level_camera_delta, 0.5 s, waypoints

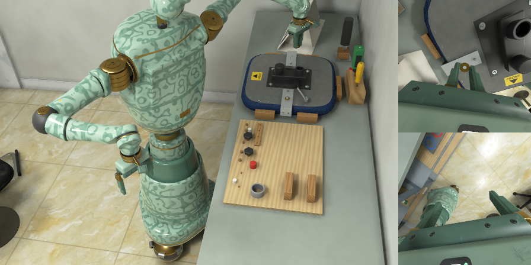R -287 1164 1082, 0 100 0, -72 0 -69, 110. L 418 1203 1998, 1 100 0, -75 0 -66, 23. Base. Camera 1367, -4 66 75, 100 6 0

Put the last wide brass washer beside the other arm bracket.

R500501499 L500500499500500500497 B497504528
